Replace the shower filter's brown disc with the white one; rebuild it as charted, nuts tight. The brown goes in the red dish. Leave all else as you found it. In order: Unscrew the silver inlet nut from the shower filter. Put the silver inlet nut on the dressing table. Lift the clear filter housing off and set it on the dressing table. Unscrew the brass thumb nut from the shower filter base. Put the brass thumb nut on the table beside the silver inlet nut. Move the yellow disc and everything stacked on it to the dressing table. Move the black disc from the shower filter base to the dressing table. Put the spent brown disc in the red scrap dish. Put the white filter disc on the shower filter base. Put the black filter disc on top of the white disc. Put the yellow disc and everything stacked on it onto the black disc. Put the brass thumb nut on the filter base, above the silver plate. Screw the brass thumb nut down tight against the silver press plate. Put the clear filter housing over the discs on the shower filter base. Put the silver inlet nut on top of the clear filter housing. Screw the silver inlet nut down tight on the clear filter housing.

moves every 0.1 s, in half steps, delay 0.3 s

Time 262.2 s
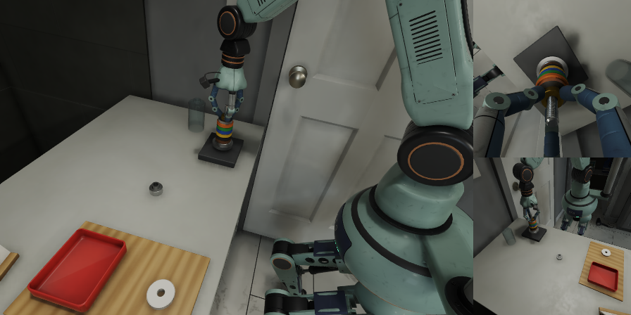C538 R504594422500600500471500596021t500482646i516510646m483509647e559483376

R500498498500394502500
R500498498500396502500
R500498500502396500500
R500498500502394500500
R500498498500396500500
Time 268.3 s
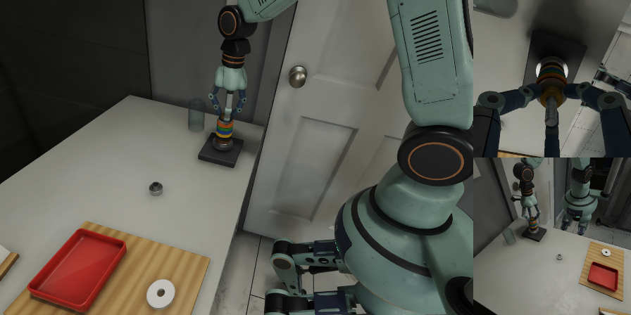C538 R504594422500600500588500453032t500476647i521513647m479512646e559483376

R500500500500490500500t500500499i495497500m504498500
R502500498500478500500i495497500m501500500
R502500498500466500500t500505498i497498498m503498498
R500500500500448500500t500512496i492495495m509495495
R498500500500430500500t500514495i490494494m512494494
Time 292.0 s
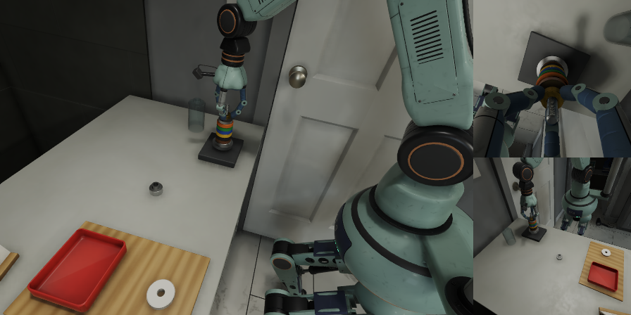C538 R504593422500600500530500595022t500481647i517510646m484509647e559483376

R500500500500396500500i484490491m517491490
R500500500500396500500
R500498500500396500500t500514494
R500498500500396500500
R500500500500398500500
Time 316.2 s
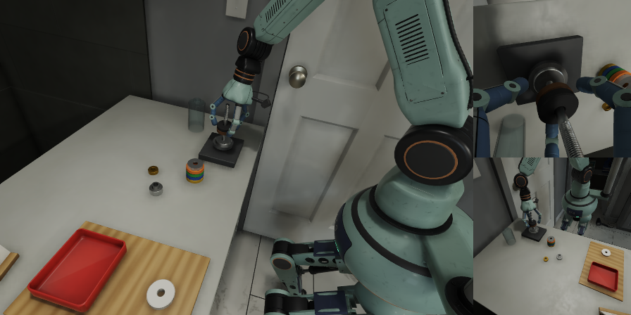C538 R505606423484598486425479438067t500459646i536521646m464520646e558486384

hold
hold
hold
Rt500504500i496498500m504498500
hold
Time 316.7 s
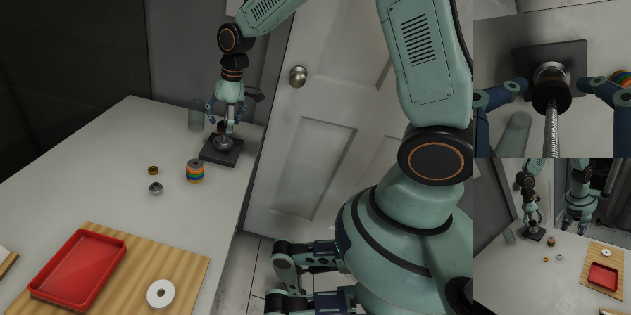C538 R504603422500600501422500437067t500459646i536521646m464521646e556485379

Rt500504500m504498500
Rt500504500i496498500m504498500
Rt500504500m504498500
Rt500504500i496498500m504498500
Rt500504500i497498500m504498500
Rt500504500i497498500m504498500
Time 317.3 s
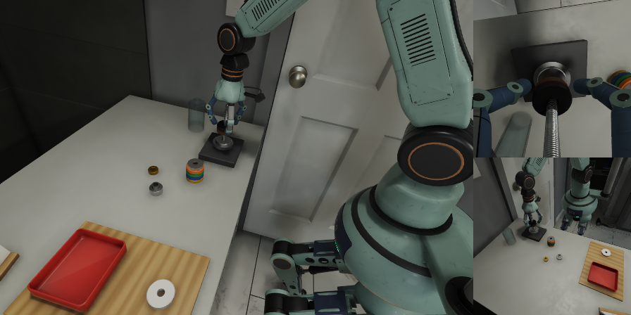C538 R504603422500600500423500437058t500463646i532519646m468518646e556485379

Rt500504500i497498500m499500500
R500500500t500504501i497498501m499500500
Rt500504501i497498501
Rt500501500i500500501m501500500
Rt500504498i495497498m507496498
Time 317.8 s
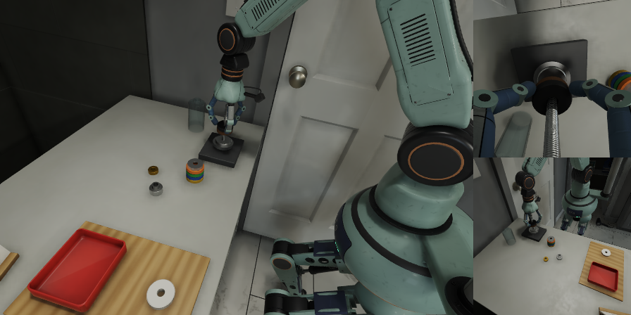C538 R504603422500600500423500437048t500469646i528516646m471517647e556485379

Rt500508496i489494495m513493496
Rt500511496i486492494m515491495
Rt500511496
hold
hold
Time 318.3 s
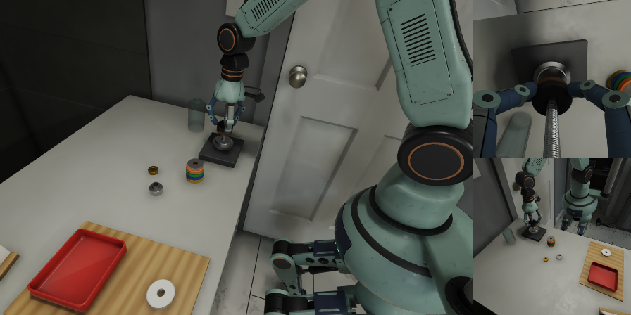C538 R504603422500600500423500437044t500471646i525515646m472516646e556485379

R500484500
R500466500
R500448500
R500436500
R500430500
R496430499
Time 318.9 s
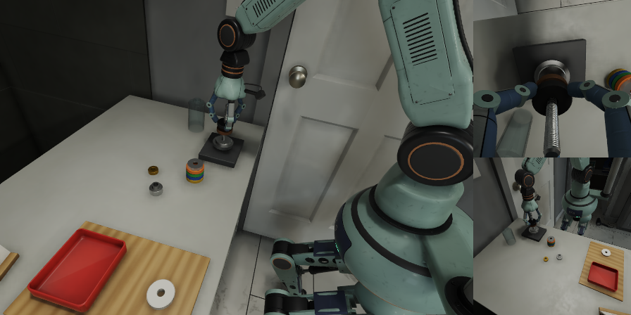C538 R504600422500600500423500437044t500472646i525515646m472516646e557484378

R486432498
R468436495
R437456487
R412484481
R402510479
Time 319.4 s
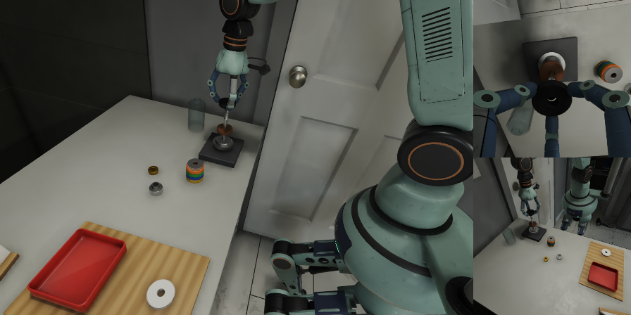C538 R503582421500600501423500437044t500471646i525515646m472516646e563479373

R404530480
R416552482
R432570484
R447586489
R459594491
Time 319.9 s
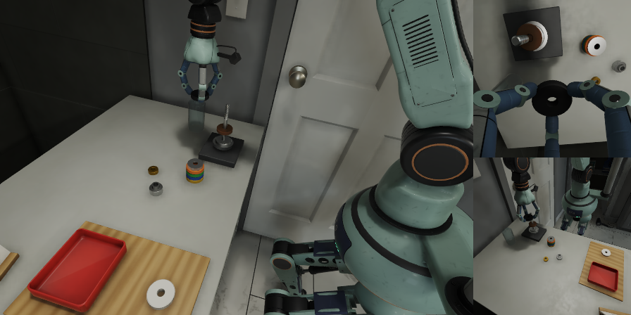C538 R481579417501600500422501437044t500471646i525515646m472516646e551487375

R471600493
R481602495
R488600498
R492596499i488492495m513492495
R496578499
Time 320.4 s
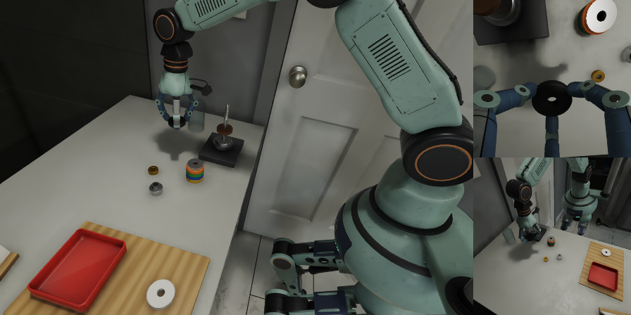C538 R468601414501600500422501437044t500471646i525515646m472516646e537502379

R498560500
R500540500
R500524500
hold
hold
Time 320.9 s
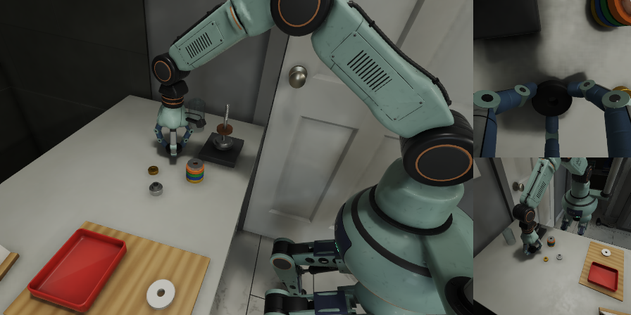C538 R465624413500600500422500437044t500471646i525514646m472516646e530513382

Rt500508497i491494497m509494497
Rt500503499i497498499m503498499
Rt500499500i501501500m499501500
Rt500497500i503502500m498502500
Rt500495500i504502500m496502500
R500500500t500488500i509505500m491505500
R500484500498500500500t500487500m490506500
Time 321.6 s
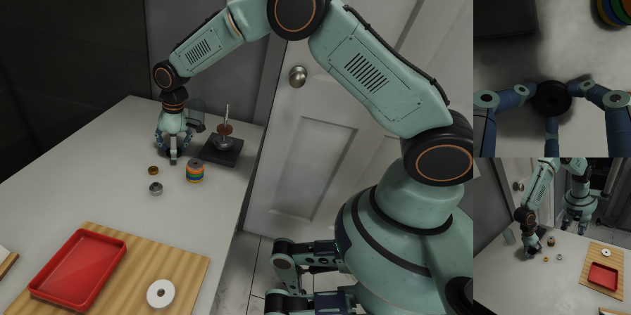C538 R465627413500600500423500437046t500470646i526515646m471516646e529515382

R500464500t500491500
R502434500t500499500m500501500
R502412500m502499500
R506396503500498500500m503498500
R511394504
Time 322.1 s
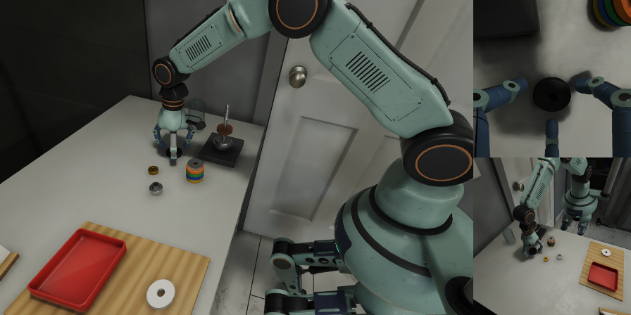C538 R465624413500600500423500437069t500457646i535520646m462522646e530513382

R519392505
R529396507
R543400509
R559412512
R574430517
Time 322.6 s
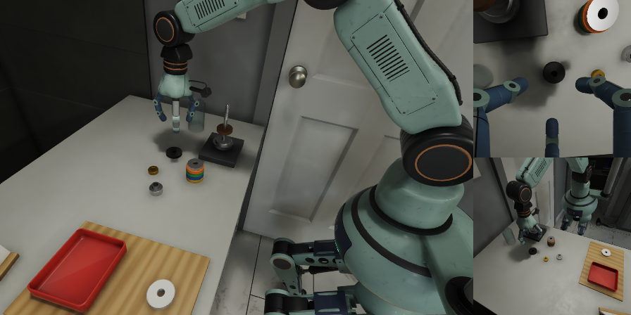C538 R468597414500600500423500436067t500459646i536520646m464521646e539499378

R590450521
R600476523
R600502521
R576540517
R551574511
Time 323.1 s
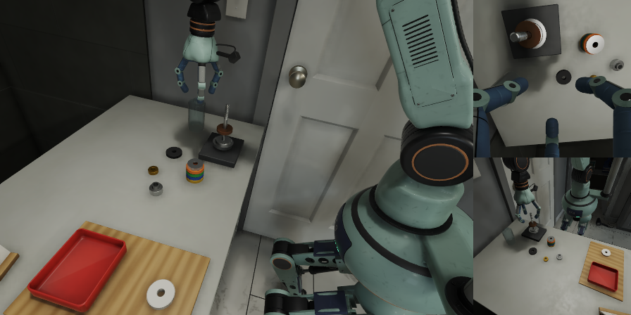C538 R486576418499600500423499436066t500459646i536520646m464521646e555484374

R523596506
R508600501
R502590500
R500570500
R500548498
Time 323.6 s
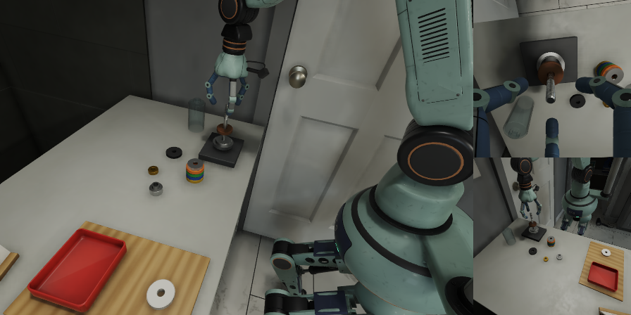C538 R503589422500600499423499436066t500459646i536520646m464521646e561481375

R500530498
R500514500
hold
hold
Rt500505500i496498500m504498500
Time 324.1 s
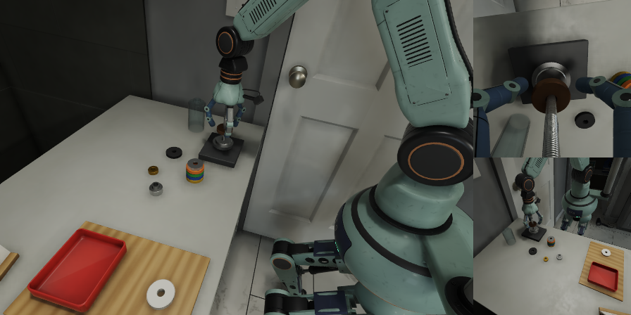C538 R504606422500600499423500436066t500459646i536520646m464521646e554487380

hold
Rt500505500m504498500
Rt500505500i496498500m504498500
Rt500505500m504498500
Rt500505500i497498500m504498500
Rt500505500i497498500m504498500
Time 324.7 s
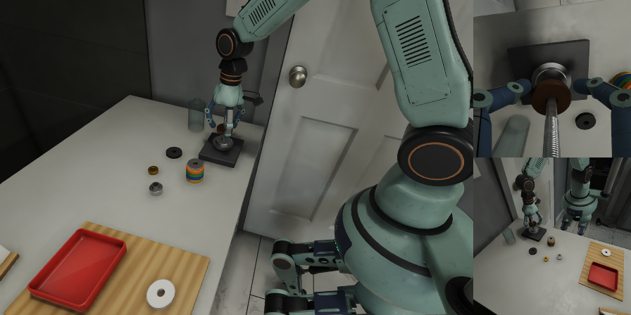C538 R504606422500600499423500436058t500463646i533519646m468519646e554487380

Rt500505500i497498500m504498500
Rt500499500i497498501m504498500
Rt500499500i497498501m499500500
Ri496498501
Ri495497500
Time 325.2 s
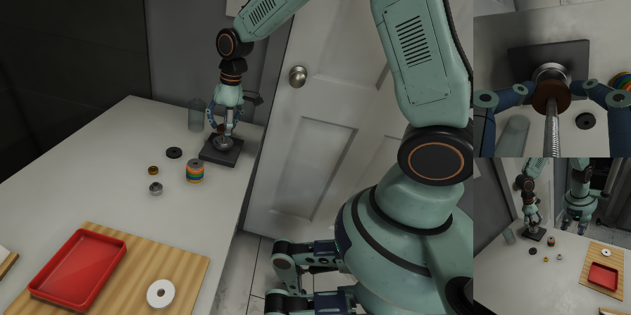C538 R504606422500600500423500436047t500469647i528516646m472516646e554487380

Rt500512496i487493494m514492495
Rt500523491i475485486m527484487
Rt500530485i466480476m535479478
Rt500529486i467480478m534480479
hold
Rm532480480
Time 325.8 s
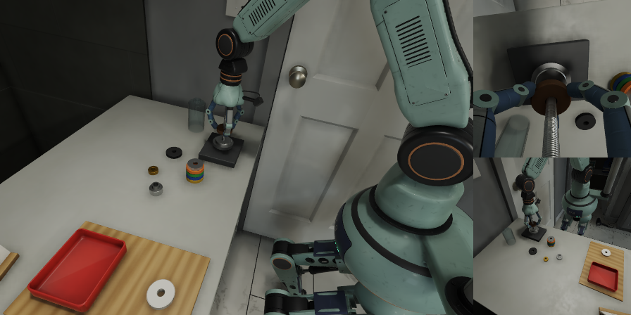C538 R504606422500600499423500436042t500470646i524514646m475515646e554487380

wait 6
R498482500
R498466500i469479479m532479480
R500450502
R500444502
R500436500
R500434500
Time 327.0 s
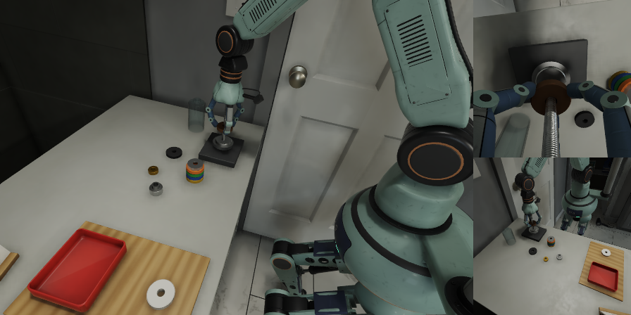C538 R504604422500600499423500436041t500470646i524514646m475515646e555486379

R500438500
R498442500
R497440495
R490440486
R473452455
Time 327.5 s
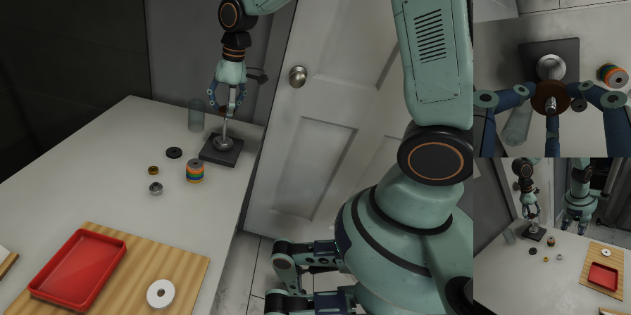C538 R504589422500600500423500436041t500470646i524514646m475515646e561481375

R460478424
R450490410
R449494408500498500500
R447496406
R447498406498498500500i469478479m531478480
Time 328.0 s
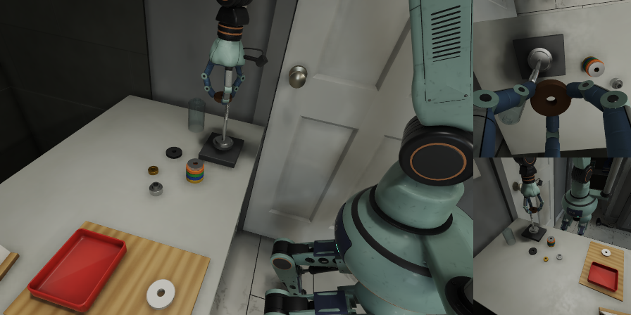C538 R498576413500600500423500436041t500470646i524514646m475515646e564478369

R449502408498498500500
R449502406500496500500
R449502406
R449504406498496502500
R448508410498496502500
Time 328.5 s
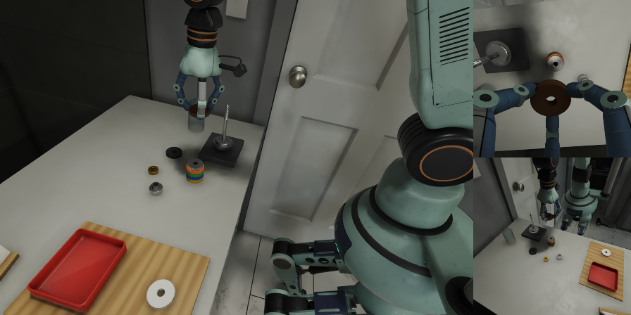C538 R484575388501600500424501435041t500470646i524513646m475515646e560479363

R449510408
R449512406498496500500
R451516408
R448520410500496502500
R448524410500496502500
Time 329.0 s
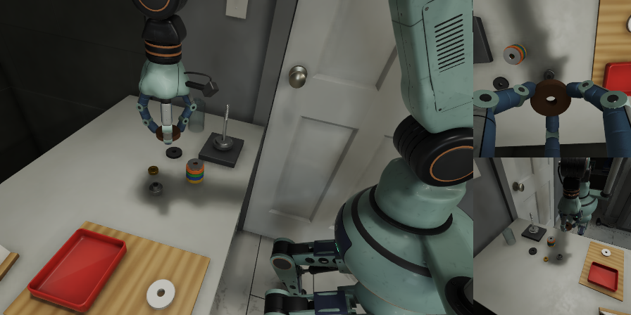C538 R470577362500600501426501433041t500470646i524513646m475515646e551484357

R451528408
R452534413500496500500
R454544415
R457552422498496502500
R461564428
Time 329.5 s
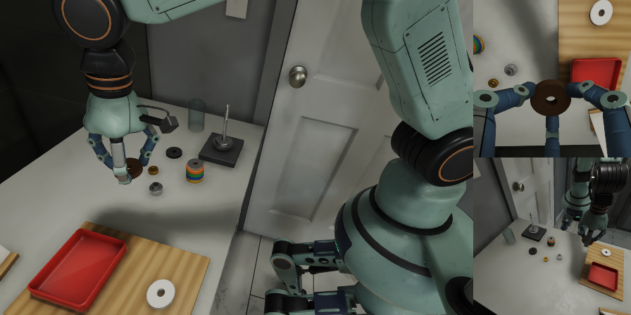C538 R457582338501600501428501430041t500470646i524513646m475515646e538494347

R466574439500498502500
R475584455500498502500
R485584471
R492566486
R497544495
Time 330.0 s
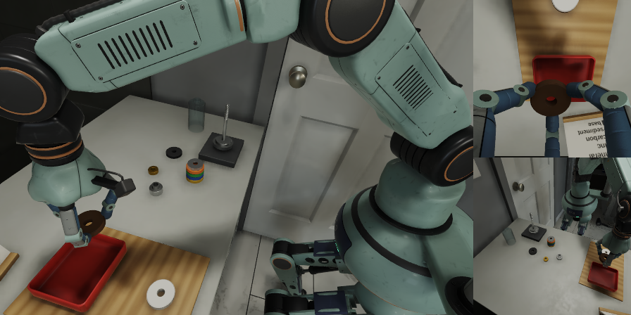C538 R446598318501600501430501428041t500470646i524513646m475515646e526511337

R500520500
hold
hold
Ri470477479m530478480
R498502502
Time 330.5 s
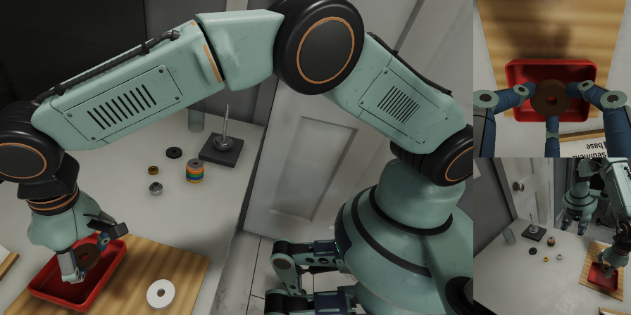C538 R443613313500600500431500428041t500470646i524513646m475515646e521519334

R493510503
R489520504500502500500
R489530504
R491538503
R496534501
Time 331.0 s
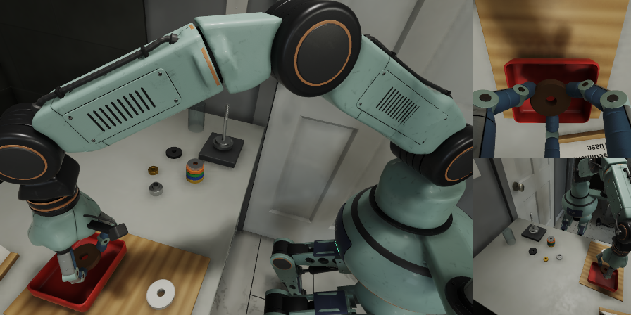C538 R443614314500600500431500428041t500470646i524513646m475515646e521520334

R500528500
R500516500
hold
hold
hold
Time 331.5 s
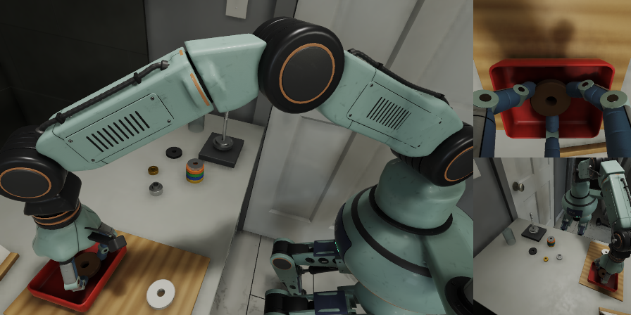C538 R441623314500600500430500428041t500470646i524513646m475515646e519526334

R500500500
R500504500m529478481
R500508500
R500508500
R500508500
R500508500
R500500500
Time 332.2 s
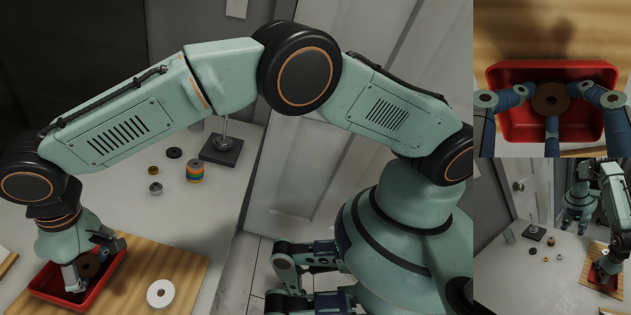C538 R441624314500600500430500428041t500470646i524513646m475514646e518527334

hold
hold
hold
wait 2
Rt500521492i478484488m521484489
Rt500506498i493495498m507495498
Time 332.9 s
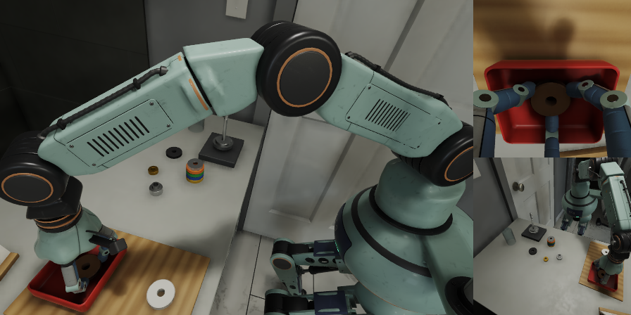C538 R441624314500600500430500428041t500470646i524513646m475514646e518527334

R500500500498502500500t500499500i501500500m499501500
Rt500497500i503502500m497502500
Rt500495500i505503500m496503500
R500498500t500494500i507504500m495503500
R500484500t500494500
R504466499t500498500i503502500
R523448496t500501500i501501500
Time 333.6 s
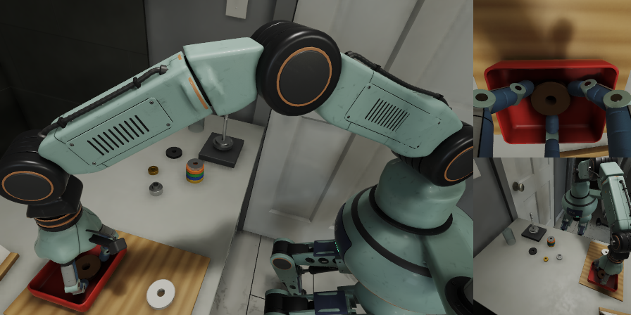C538 R441624314500600500430500429050t500465646i528515646m472516646e518527334

R548442492
R577456489500502498500
R598476484500504498500
R607492482500508498500
R608498484500508498500
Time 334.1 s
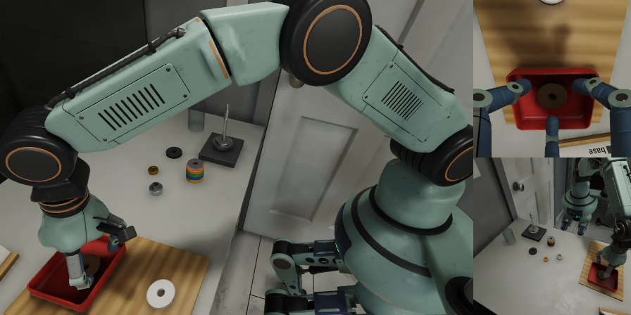C538 R448613313500600499429499429058t500463646i532518646m468518646e523517335

R604504483500508498500
R594510486500508498500
R569516489500506498500
R539520495500506498500
R517514497
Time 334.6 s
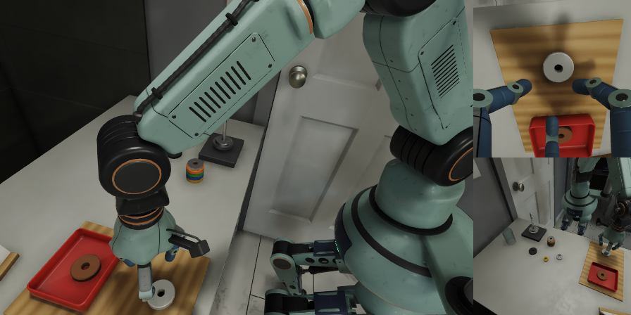C538 R476612309500600500425500434058t500463646i532518646m468519646e537497335

hold
hold
hold
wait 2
R498502500
hold
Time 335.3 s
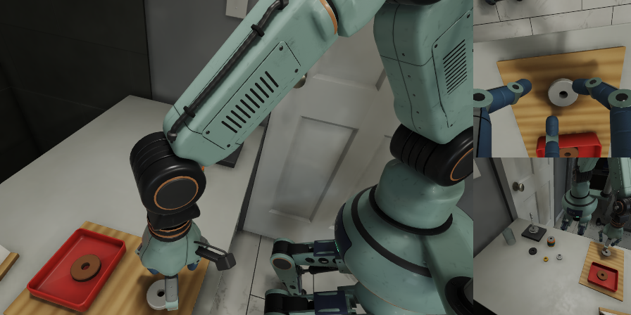C538 R484615308501600500423501437058t500463646i532518646m468519646e541493335

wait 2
R496512501t500495500i505503500m495503500
R490524500
R492536501500500502500
R496538501
R500530500
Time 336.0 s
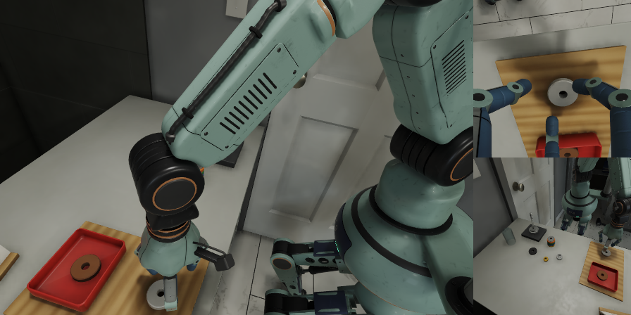C538 R483616308501600500423501437060t500462646i533519646m467519646e540494334

R500520500500498500500
R500512500
hold
hold
hold
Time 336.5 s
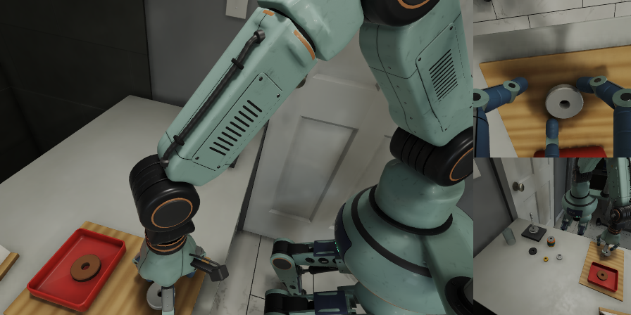C538 R482624308500600500423500436068t500458646i537521646m463521646e536499333

Rt500511500i490495500m510494500
hold
Rt500511500i490494500m510494500
Rt500500499i498499499m502499499
R500500500500502500500t500501499i494497498m506498498
Rt500503498i490496496m510496496
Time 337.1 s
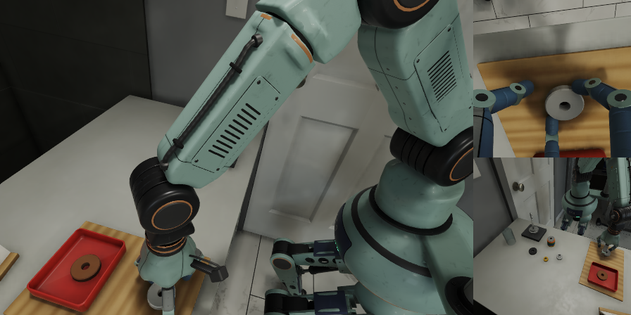C538 R482625308500600500423500436052t500468646i531517647m469517647e535499333

Rm510496497
R500498500
hold
hold
Rm509499498
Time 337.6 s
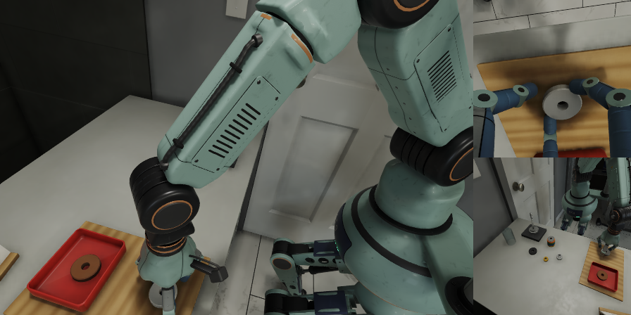C538 R482625308500600500423500437047t500472644i530514645m470514645e535499333

R500498500
R500486500
R500468500
R500442500500498500500
R502418502
R504406513
R506404525
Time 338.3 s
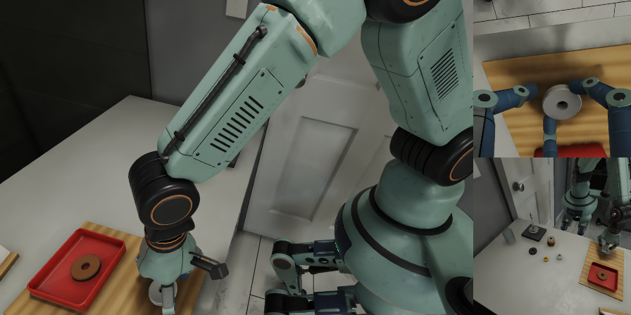C538 R482622308500600500423500437046t500472644i530514645m470513645e537497334

R507410542
R511416557500500500500
R514428571
R517438580
R517450588
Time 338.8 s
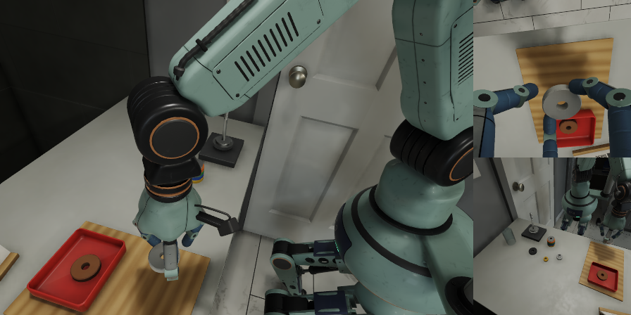C538 R483598313500600500423499436046t500472644i530514645m470513645e549485340

R519458592
R520466595
R520472597
R520476599
R520482599
